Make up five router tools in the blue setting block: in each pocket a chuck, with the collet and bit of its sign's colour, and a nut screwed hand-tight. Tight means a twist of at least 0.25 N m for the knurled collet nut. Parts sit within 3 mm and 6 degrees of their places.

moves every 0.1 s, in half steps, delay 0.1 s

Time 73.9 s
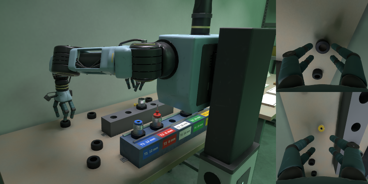C518 R497584538500600500566500425038t518473631i519527631m481527631r481473631e574521536 L410607487500600500422500563045t519531631i519469631m481469631r481531631e443528420

hold
hold
hold
hold
hold
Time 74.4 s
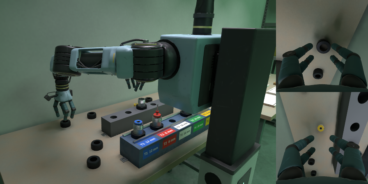C518 R497584537500600500566500425038t518473631i519527631m481527631r481473631e574521536 L411607486500600500422500563045t519531631i519469631m481469631r481531631e443528420

hold
R500510500 L503508500
R496528502 L500520503
R496560502 L499532504
R499586502 L499538502
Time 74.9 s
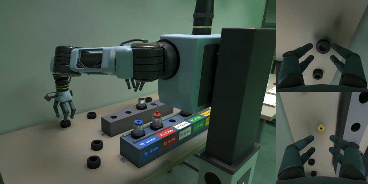C518 R497585537500600500566500425038t518473631i519527631m481527631r481473631e574522536 L411608486500600500422500563045t519531631i519469631m481469631r481531631e443529421

R500602500 L500538500
R501606498 L503536497t500495500i500505500m500506500r500494500
R503594497 L503528497t500497500m500505500r500495500
R504580498e489534491 L503520497t500486497i500522495m500522495r500478495
R504558498e488522493 Lt500496500i500504500m500505500r500495500
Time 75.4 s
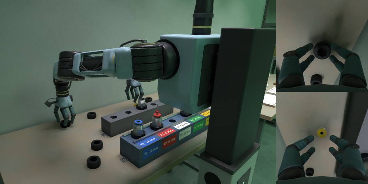C518 R497603538500600500566500425038t518473631i519527631m481527631r481473631e571530535 L410615487500600500422500563040t519528631i519472631m481472631r481528631e445533423

R501540498t500506500i500494500m500494500r500505500 L504504498500502500500t500500501i500500501m500499501r500502501
R501522498t500504499i500495499m500495499r500504499 Lt500489497i500518495m500519494r500481494
R500510500500502500500t500514496i500479493m500479493r500521494 Lt500476490i500536482m500537481r500462481
Rt500499500i500495500m500495500r500504500 Lt500467484i500546470m500547470r500452469
Rt500498501i500502501m500498501r500502501 Lt499469485
